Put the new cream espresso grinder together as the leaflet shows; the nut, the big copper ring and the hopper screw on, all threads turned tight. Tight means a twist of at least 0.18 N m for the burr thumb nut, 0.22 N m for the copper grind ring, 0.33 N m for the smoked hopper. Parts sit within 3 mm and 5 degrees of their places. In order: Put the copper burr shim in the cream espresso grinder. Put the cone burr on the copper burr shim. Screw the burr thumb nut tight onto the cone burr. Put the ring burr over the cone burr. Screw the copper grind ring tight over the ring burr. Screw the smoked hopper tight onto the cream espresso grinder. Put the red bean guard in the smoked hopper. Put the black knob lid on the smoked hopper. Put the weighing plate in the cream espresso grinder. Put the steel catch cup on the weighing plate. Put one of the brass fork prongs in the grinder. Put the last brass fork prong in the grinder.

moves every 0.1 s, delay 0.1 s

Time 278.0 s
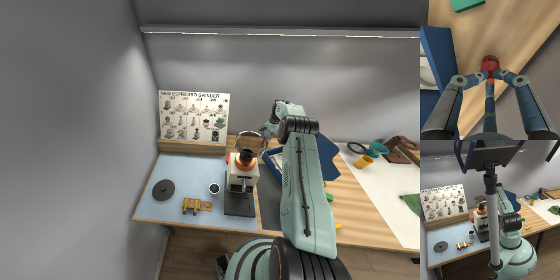C546 R596673416499600500515500599011t500488648i512508648m488507647e571582338

R500500500t500507496i490494494m508496495
Rt500510496i488493494m509495495
Rt500509496m509495495
hold
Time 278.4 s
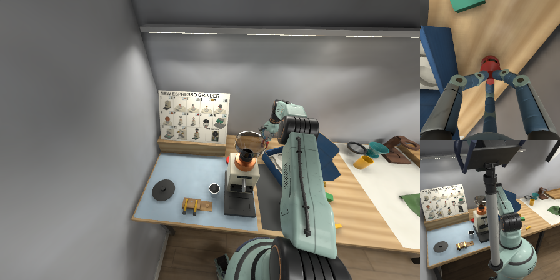C546 R596673416499600500515500599009t500489647i511507647m488507646e571582338

hold
R499493500
R498484498
R495471493
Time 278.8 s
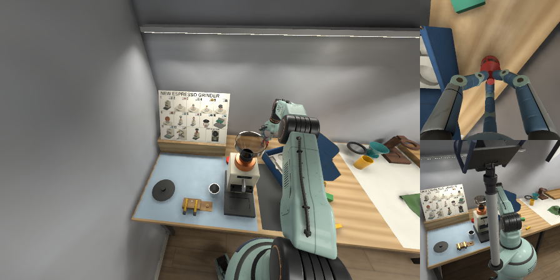C546 R596669416499600500515500599009t500489647i511507647m488507646e571579337

R491461487
R487453483
R484452480t500509496i488491493m511494494
R483452478t500510495i486491492m513493493
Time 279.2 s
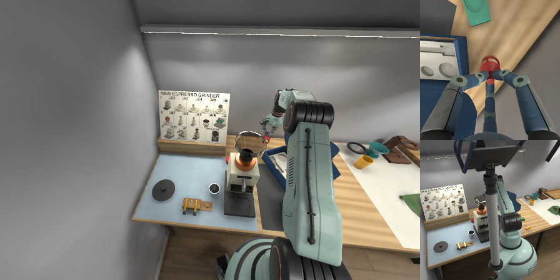C546 R590651409500600501515499599009t500489647i511507647m489507646e567559330

R483453478499500500500t500511494i486490491m513493492
R483454477
R482454477
R482454476499500500500
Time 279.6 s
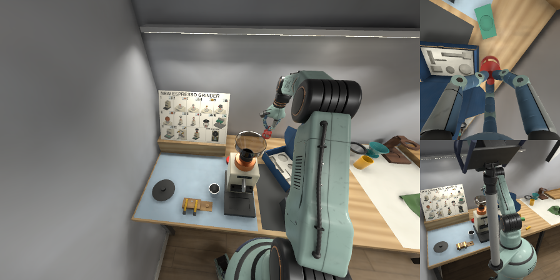C546 R583630399500600501515499599008t500489646i511507647m489506646e561541319

R481455476
R480456475
R480456474
R480456474
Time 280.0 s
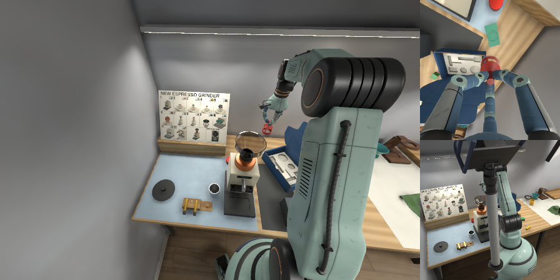C546 R574611389500600500515500599008t500489646i511507647m489506646e555528306

R479457473
R479458472
R478458471
R477460471
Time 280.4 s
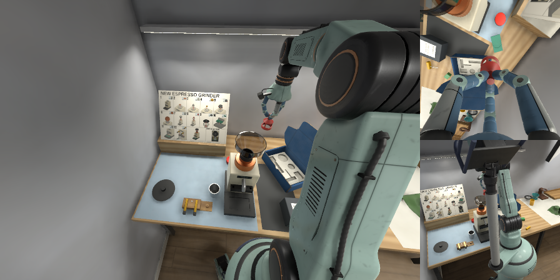C546 R565592376500600500515500599008t500489646i511507647m489506646e550518291

R477462470
R475465468
R473467466
R471474463
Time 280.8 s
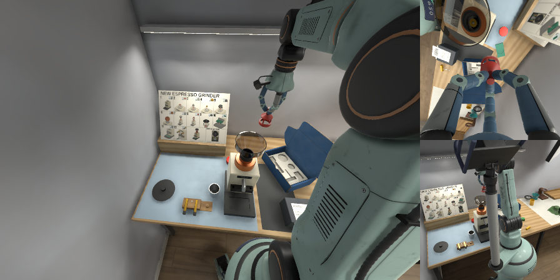C546 R554576362500600500515500599008t500489646i511507647m489506646e546512275

R471484463
R474501466
R477518471
R483535480
